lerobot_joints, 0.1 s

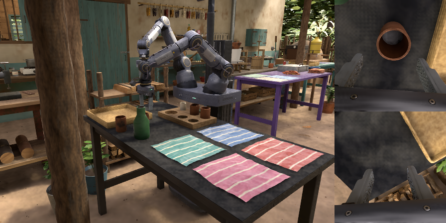R joints -2 19 10 106 -26 62 -35, 419 -190 242, 0 0 -100, 87 -50 0, 51. L joints -9 60 1 62 -23 64 21, 610 113 125, -1 0 -100, -1 -100 0, 82. Torso joints 539. Base. Camera 1348 1259 480, -59 -76 -27, -79 62 -1
{"right_j1.pos": -2.3, "right_j2.pos": 18.5, "right_j3.pos": 9.7, "right_j4.pos": 106.5, "right_j5.pos": -26.0, "right_j6.pos": 62.1, "right_j7.pos": -34.6, "right_grip.pos": 46, "left_j1.pos": -9.2, "left_j2.pos": 59.6, "left_j3.pos": 1.5, "left_j4.pos": 62.2, "left_j5.pos": -23.4, "left_j6.pos": 64.1, "left_j7.pos": 21.1, "left_grip.pos": 74, "t1.pos": 538.8, "forward.pos": 0.0, "left.pos": 0.0, "turn_left.pos": 0.0}

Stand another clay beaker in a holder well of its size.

{"right_j1.pos": -2.3, "right_j2.pos": 18.5, "right_j3.pos": 9.7, "right_j4.pos": 106.5, "right_j5.pos": -25.9, "right_j6.pos": 62.1, "right_j7.pos": -34.7, "right_grip.pos": 46, "left_j1.pos": -8.9, "left_j2.pos": 62.3, "left_j3.pos": 1.5, "left_j4.pos": 58.4, "left_j5.pos": -23.3, "left_j6.pos": 64.4, "left_j7.pos": 20.4, "left_grip.pos": 77, "t1.pos": 538.9, "forward.pos": -0.1, "left.pos": 0.1, "turn_left.pos": 0.0}
